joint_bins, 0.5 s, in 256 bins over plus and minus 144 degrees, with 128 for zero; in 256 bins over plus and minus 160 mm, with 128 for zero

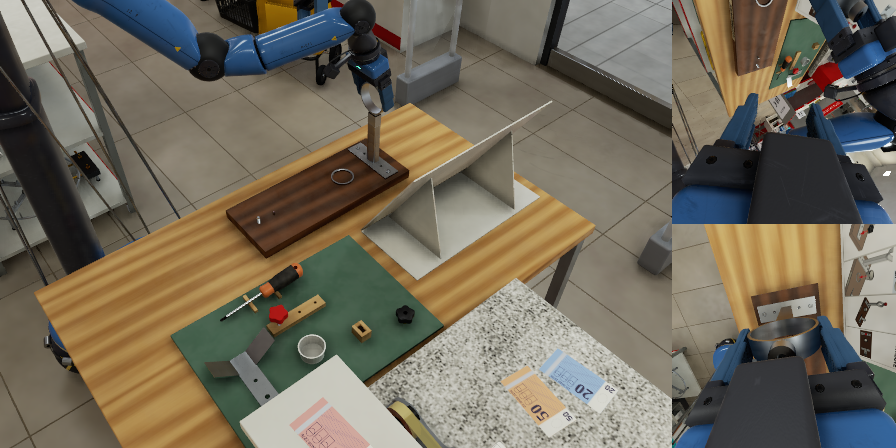R joints 9 37 70 6 -93 -27, 690 -289 228, 24 8 -97, 32 -95 0, 80. L joints -19 45 61 52 -100 46, 586 -146 340, -26 -73 -63, 35 -68 65, 62. Torso joints 844. Base. Camera 195 -1421 1073, 23 66 -72, 94 -34 -1

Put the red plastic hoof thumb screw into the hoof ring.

131 128 138 129 118 127 254 128 128 128 128 128 128 168 128 128 128 128
